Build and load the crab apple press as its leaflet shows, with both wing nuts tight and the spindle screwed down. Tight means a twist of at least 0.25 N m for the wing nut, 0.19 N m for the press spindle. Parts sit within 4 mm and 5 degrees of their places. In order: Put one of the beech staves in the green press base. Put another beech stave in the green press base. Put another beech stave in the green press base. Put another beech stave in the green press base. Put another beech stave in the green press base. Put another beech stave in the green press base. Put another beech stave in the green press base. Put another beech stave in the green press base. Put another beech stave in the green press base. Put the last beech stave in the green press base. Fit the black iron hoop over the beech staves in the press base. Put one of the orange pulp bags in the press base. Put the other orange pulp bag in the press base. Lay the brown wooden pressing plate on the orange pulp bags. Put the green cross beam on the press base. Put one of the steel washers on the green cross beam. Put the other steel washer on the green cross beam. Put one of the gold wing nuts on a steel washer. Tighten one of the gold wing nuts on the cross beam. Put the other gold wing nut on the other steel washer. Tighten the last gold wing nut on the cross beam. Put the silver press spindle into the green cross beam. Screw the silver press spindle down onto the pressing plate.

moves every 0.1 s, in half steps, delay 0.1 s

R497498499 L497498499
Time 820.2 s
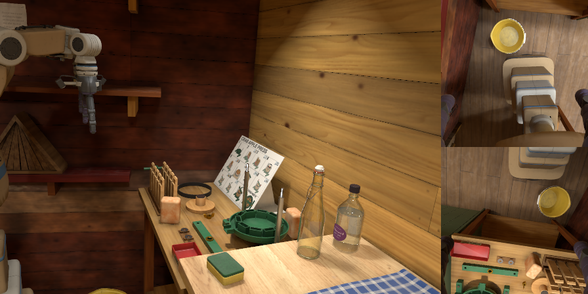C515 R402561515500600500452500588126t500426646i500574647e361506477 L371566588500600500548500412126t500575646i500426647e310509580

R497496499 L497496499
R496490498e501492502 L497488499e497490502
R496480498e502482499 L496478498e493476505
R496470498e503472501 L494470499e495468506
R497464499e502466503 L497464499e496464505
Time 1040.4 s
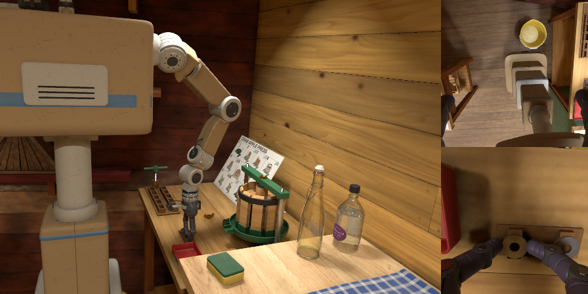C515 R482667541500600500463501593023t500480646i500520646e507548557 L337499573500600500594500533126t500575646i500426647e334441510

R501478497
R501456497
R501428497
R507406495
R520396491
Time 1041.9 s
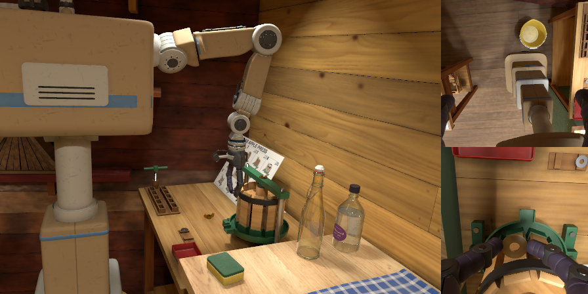C515 R525612527500600500463500593023t500480646i500520646e533486527 L337499573500600500594500533126t500575646i500426647e334441510

R597440464
R597440464
R595444465
R589462467
R583480469
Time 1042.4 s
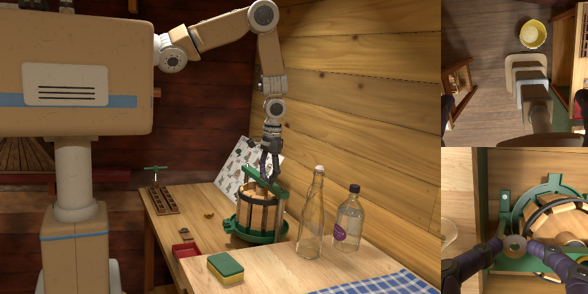C515 R551598518500600499463501593023t500480646i500520646e529474520 L337499573500600500594500533126t500575646i500426647e334441510

R552508481
R521528492502500499500
R505522497
R499506496
hold
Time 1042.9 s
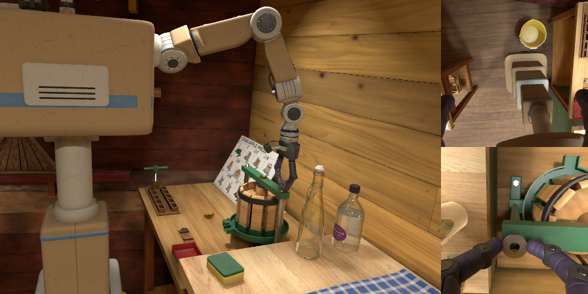C515 R559602516500600500463500593023t500480646i500520646e532480519 L337499573500600500594500533126t500575646i500426647e334441510

R496498498
hold
hold
hold
hold
R496500498
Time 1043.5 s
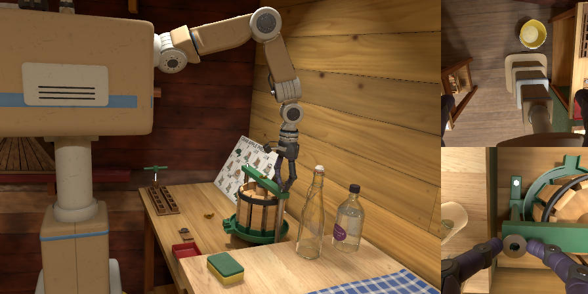C515 R559602516500600500463500593023t500480646i500520646e532480519 L337499573500600500594500533126t500575646i500426647e334441510

R497504499
R497510499
R499512498
R499506498
hold
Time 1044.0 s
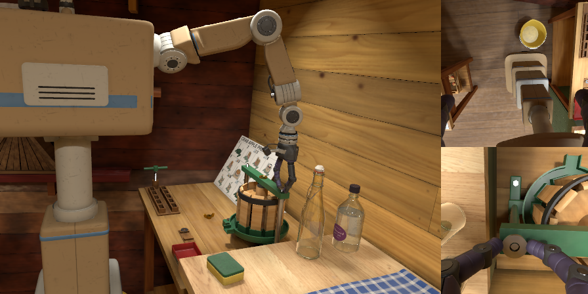C515 R558605516500600500463500593023t500480646i500520646e533483520 L337499573500600500594500533126t500575646i500426647e334441510

hold
Rt500503499i500497499
Rt500499500i500499500
Rt500498500i500502500
R498498497t500496500i500504500
Rt500495500i500506500
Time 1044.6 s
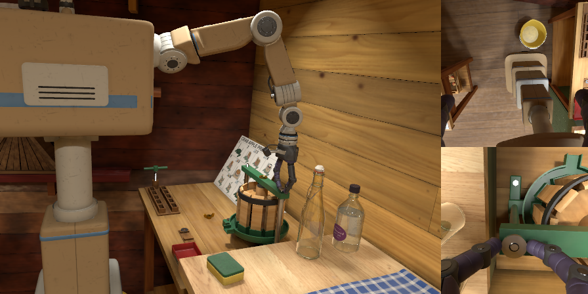C515 R558605516500600500463500593027t500477646i500521646e533483520 L337499573500600500594500533126t500575646i500426647e334441510

Ri500507501
Ri500506501
Ri500506501
hold
hold
hold
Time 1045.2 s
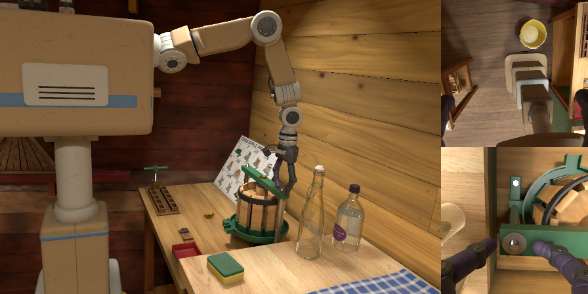C515 R558604516500600500463500593038t500473646i500528646e533483520 L337499573500600500594500533126t500575646i500426647e334441510

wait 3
R499486498
R499468498i500502501
R481464496i500498500
R446480496i500497500
R421508499
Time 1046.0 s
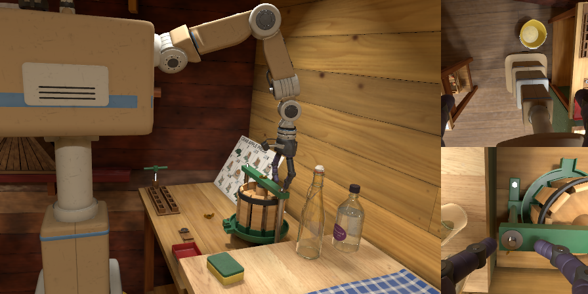C515 R553600516501600500463500593038t500473646i500528647e530476519 L337499573500600500594500533126t500575646i500426647e334441510

R407536503
R400556514
R400560518
R403560526
R406560533e511576568
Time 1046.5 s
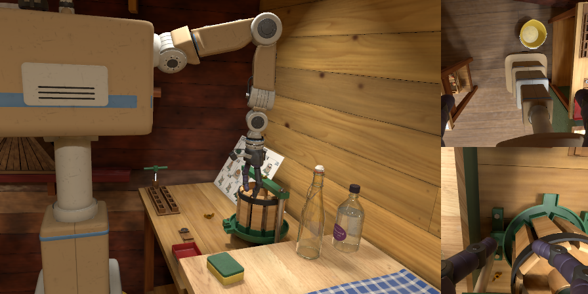C515 R528614521500600500463500593037t500473646i500527647e534487525 L337499573500600500594500533126t500575646i500426647e334441510

R410558538e501582589
R409560544e493588578
R412562549
R416560551
R420558553
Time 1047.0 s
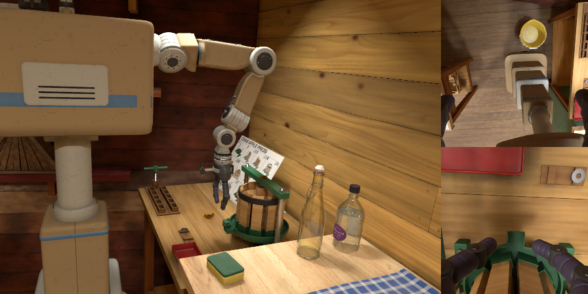C515 R504631534500600500463500593037t500473646i500527647e531511544 L337499573500600500594500533126t500575646i500426647e334441510

R419558556
R418558557
R418558557
R424564552
R435570543
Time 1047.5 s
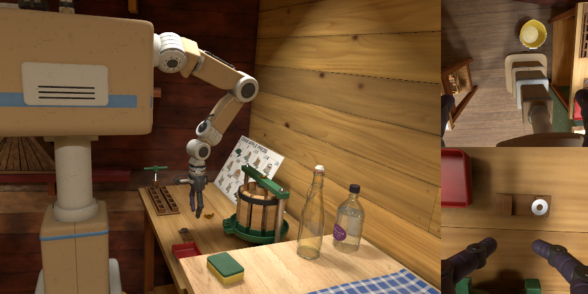C515 R483648549500600500463500593037t500473646i500527647e517533559 L336499573500600500594500533126t500575646i500426647e334441510

R456564528
R478550513
R494530502
R498514497
hold
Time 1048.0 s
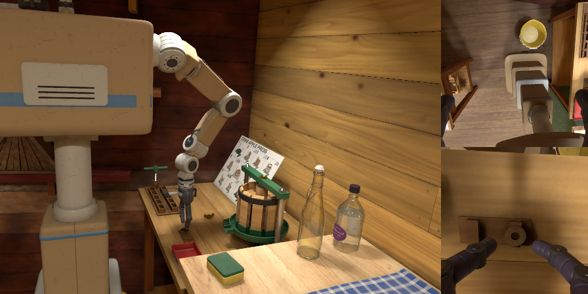C515 R477661554500600500463500593037t500473646i500527647e508543561 L337499573500600500594500533126t500575646i500426647e334441509

R499498498
hold
hold
hold
R499508498500502500500e490504507
R499520498
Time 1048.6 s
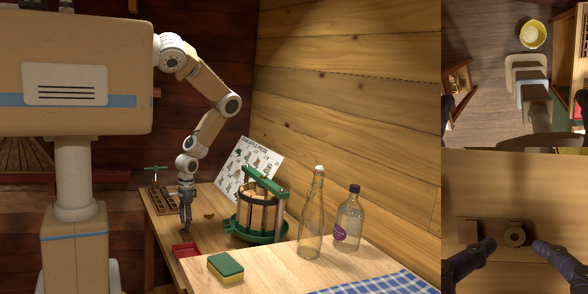C515 R477661554500600500463500593037t500473646i500527647e507544562 L337499573500600500594500533126t500575646i500426647e334441510

R497526499
R499522498
R499512496
hold
hold
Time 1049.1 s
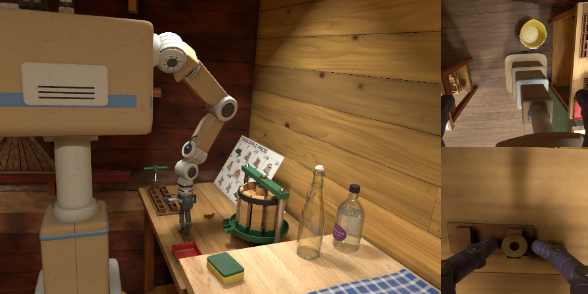C515 R476667554500600500464500593037t500473646i500527647e504547561 L337499573500600500594500533126t500575646i500426647e334441510

R499496498
hold
hold
R500498500
hold
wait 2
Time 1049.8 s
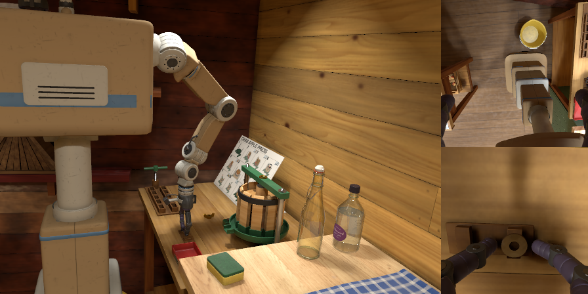C515 R477667554500600500464500593037t500473646i500527647e504547561 L337499573500600500594500533126t500575646i500426647e334441510

Rt500506500i500494500
hold
Rt500506500i500494500
Rt500506500i500494500
Rt500506500i500499500
Rt500503499i500494498
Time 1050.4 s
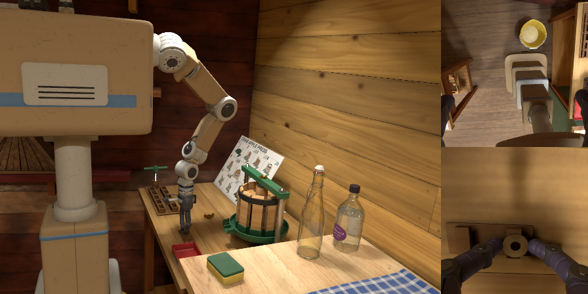C515 R476667554500600500464500593025t500481647i500522648e504547561 L337499573500600500594500533126t500575646i500426647e334441510

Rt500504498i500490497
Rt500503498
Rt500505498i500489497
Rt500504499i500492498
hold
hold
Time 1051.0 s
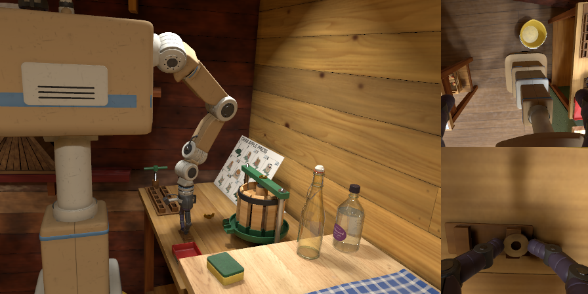C515 R476667554500600500464500593024t500481646i500522647e504547561 L337499573500600500594500533126t500575646i500426647e334441510

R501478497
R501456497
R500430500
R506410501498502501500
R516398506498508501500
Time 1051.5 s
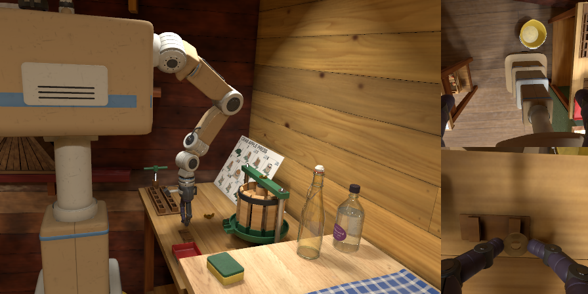C515 R477653554500600500464500593021t500482646i500519647e512538562 L337499573500600500594500533126t500575646i500426647e334441510

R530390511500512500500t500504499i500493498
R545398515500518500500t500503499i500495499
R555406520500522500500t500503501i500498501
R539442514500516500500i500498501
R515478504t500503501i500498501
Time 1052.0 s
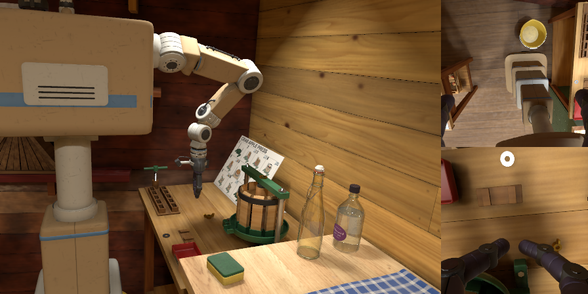C515 R488629558499600500478500598008t500487646i500512646e526517554 L337499573500600500594500533126t500575646i500426647e334441510

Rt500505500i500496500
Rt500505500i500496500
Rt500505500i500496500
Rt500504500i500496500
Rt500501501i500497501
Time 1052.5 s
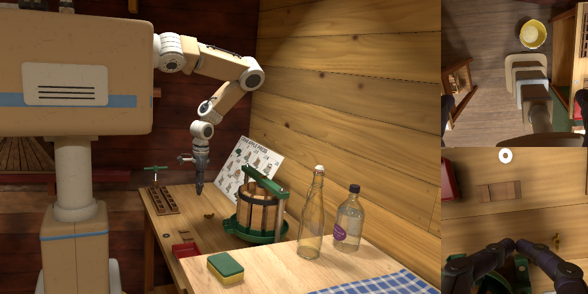C515 R488629559500600500479500598000t500494646i500508647e526517554 L337499573500600500594500533126t500575646i500426647e334441510

Rt500488504i500510504
Rt500469507i500528507
Rt500446502i500548503
Rt500452497i500548498
Rt500469494i500535495
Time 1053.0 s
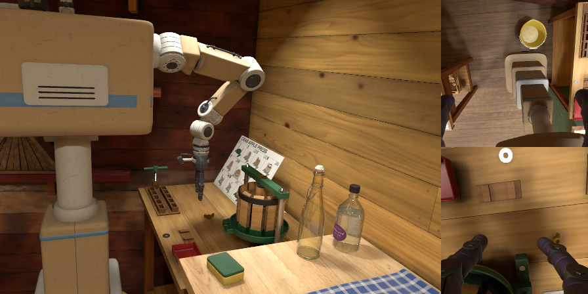C515 R488629559500600500479500598091t500443652i500550653e526517554 L337499573500600500594500533126t500575646i500426647e334441510

Rt500483495i500524494
Rt500491497
Rt500494498
hold
R495502496500494500500t500508500i500492499
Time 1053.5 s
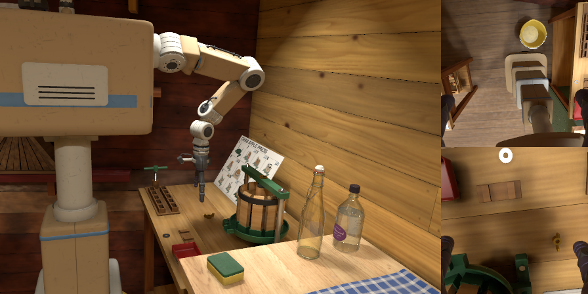C515 R488629559500600500479500598126t500425646i500574647e526517554 L337499573500600500594500533126t500575646i500426647e334441510

R482514491500480500500t500513500i500488499
R466530482500462500500t500512500i500490499
R448550475500438500500t500508499i500490499
R432566469502418499500t500506500i500489500
R422576464502406499500t500505500i500488500
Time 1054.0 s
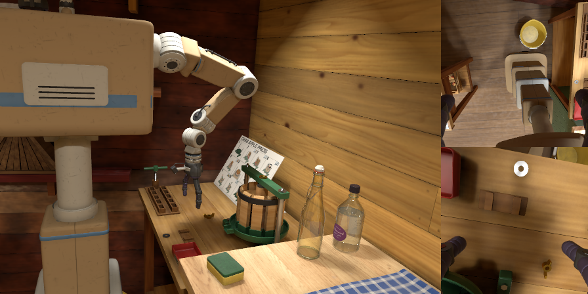C515 R478640554500600500439500579098t500441646i500556647e518530560 L337499573500600500594500533126t500575646i500426647e334441510

R419580464500404500500t500506500i500488500e417586535
R424578465500408500500t500507500i500488495e410578528
R436570471501422502500t500508499i500488490e418566515
R463554482501454502500t500508500i500487485
R484540491502480499500t500508497i500489489
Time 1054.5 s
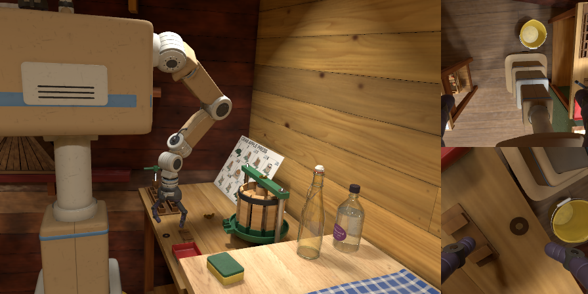C515 R460661547500600500402500518066t500452646i500535637e497549565 L336499573500600500594500533126t500575646i500426647e334441510

R495520493t500508494i500495494
R498504497500498500500t500508490i500497498
Rt500512487i500497499
Rt500511490
Rt500507496i500499500
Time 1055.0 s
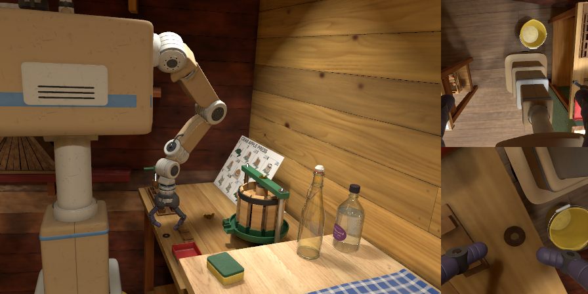C515 R460664547500600500401500515042t500469631i500528630e495551565 L337499573500600500594500533126t500575646i500426647e334441510

Rt500496505i500496499
Rt500495503i500499500
Rt500501497
hold
Rt500504497
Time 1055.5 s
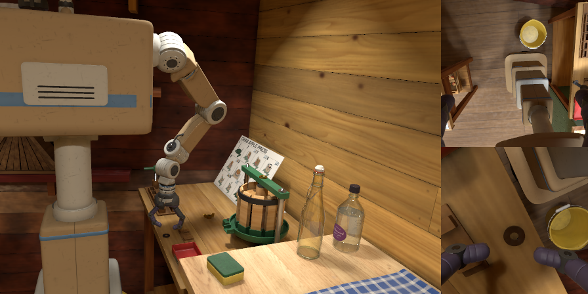C515 R460664547500600500401500515040t500470631i500526630e495551565 L337499573500600500594500533126t500575646i500426647e334441510

hold
Rt500502500
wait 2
R499506498
R500516500501500502500
R501520497
R501522497
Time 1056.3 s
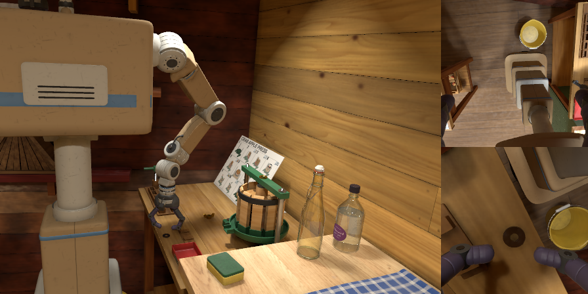C515 R460666547500600500401500515037t500472630i500526630e494553564 L337499573500600500594500533126t500575646i500426647e334441510

R501522497
R499520498
R498512497
hold
hold
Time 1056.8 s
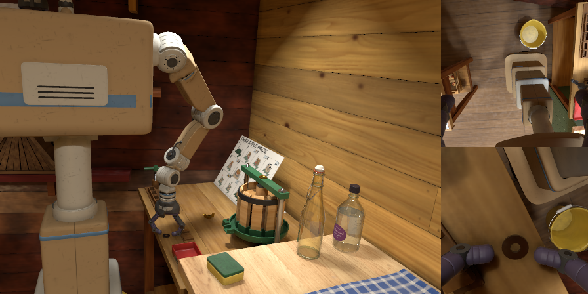C515 R460672547500600500401500515037t500472630i500526630e492556562 L337499573500600500594500533126t500575646i500426647e334441510

hold
hold
R499498498
hold
R499500498
hold
hold
R499498498
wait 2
Rt500505500i500495500
hold
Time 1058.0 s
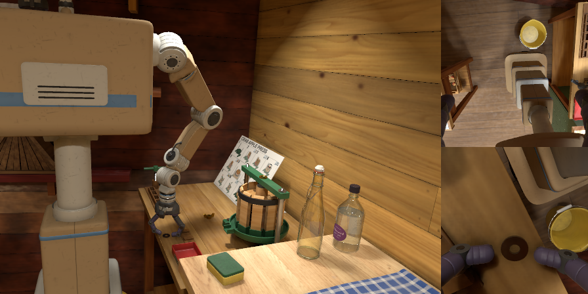C515 R460672547500600500401499515037t500473630i500526630e492556562 L337499573500600500594500533126t500575646i500426647e334441510

Ri500495500
Rt500503500i500495500
Ri500495500
Rt500503500i500495500
Rt500503500i500495500
